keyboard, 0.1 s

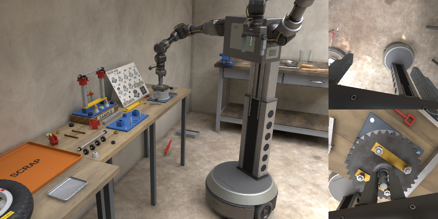R -32 656 2358, 0 100 0, -38 0 93, 19. L 437 246 1477, 0 100 0, -53 0 85, 110. Base. Camera 785, 0 35 94, 100 0 0

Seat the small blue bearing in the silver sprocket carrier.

R> f1
